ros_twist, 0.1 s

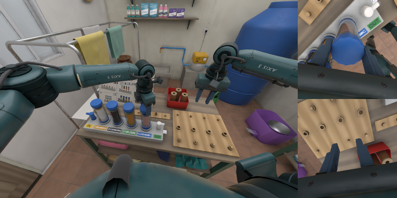R 390 -340 245, 0 1 -100, 49 87 1, 34. L 443 -76 191, 0 0 -100, -98 -22 0, 57. Base. Head -13 42. Camera 110 -18 561, 73 -17 -67, -22 -98 0

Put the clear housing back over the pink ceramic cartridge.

right_twist: {linear: {x: 0.000, y: 0.000, z: 0.000}, angular: {x: 0.00, y: 0.00, z: 0.00}}
right_gripper: {position: 0.034}
left_twist: {linear: {x: 0.003, y: 0.001, z: -0.002}, angular: {x: -0.01, y: -0.02, z: -2.03}}
left_gripper: {position: 0.047}
cmd_vel: {linear: {x: 0.000, y: 0.000}, angular: {z: 0.00}}
head: {pan: 0.00, tilt: 0.00}
